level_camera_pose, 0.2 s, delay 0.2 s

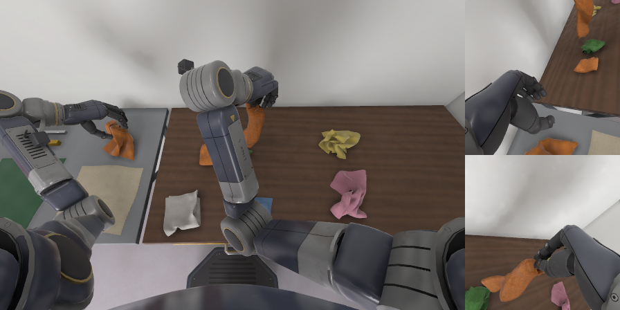R 62 350 395, 21 94 27, 59 -34 73, 0, tips 15 40 125, 22 51 126, 8 51 125, -13 47 122, -28 49 109. L -370 469 392, 19 97 15, -75 25 -61, 40, tips 15 -19 125, 21 -74 126, 4 -75 125, -12 -75 122, -28 -77 109. Base. Head 0 57. Camera 1471, 0 84 54, 100 0 0
R515588349521594527559466573000t500500500i500500500m500500500r500500500l500500500 L407617348519597515425525439040t500500500i500500500m500500500r500500500l500500500 B500500500 E500500

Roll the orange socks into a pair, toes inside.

R523592346520595524561469573000t505542476i496475488m498489494 L407617348519597515425525439039r500499500l500499500
